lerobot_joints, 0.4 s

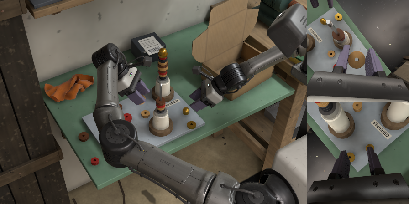R joints 101 25 -118 102 -113 25 38, 573 5 902, 39 59 -71, 83 -56 0, 40. L joints 91 31 -83 59 -56 108 -101, 599 211 1015, -45 -42 -79, -68 73 0, 36. Torso joints 486. Base. Camera -318 708 1989, 62 -37 -69, -52 -85 -1
{"right_j1.pos": 101.0, "right_j2.pos": 25.5, "right_j3.pos": -117.9, "right_j4.pos": 101.8, "right_j5.pos": -112.6, "right_j6.pos": 24.6, "right_j7.pos": 37.9, "right_grip.pos": 42, "left_j1.pos": 90.8, "left_j2.pos": 31.5, "left_j3.pos": -82.6, "left_j4.pos": 58.7, "left_j5.pos": -55.9, "left_j6.pos": 108.0, "left_j7.pos": -101.3, "left_grip.pos": 38, "t1.pos": 486.3, "forward.pos": 0.0, "left.pos": 0.0, "turn_left.pos": 0.0}

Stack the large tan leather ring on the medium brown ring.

{"right_j1.pos": 101.0, "right_j2.pos": 25.5, "right_j3.pos": -117.9, "right_j4.pos": 101.8, "right_j5.pos": -112.5, "right_j6.pos": 24.6, "right_j7.pos": 37.8, "right_grip.pos": 42, "left_j1.pos": 92.4, "left_j2.pos": 27.9, "left_j3.pos": -79.0, "left_j4.pos": 55.4, "left_j5.pos": -49.7, "left_j6.pos": 104.0, "left_j7.pos": -88.1, "left_grip.pos": 2, "t1.pos": 486.3, "forward.pos": 0.0, "left.pos": -0.1, "turn_left.pos": 0.0}
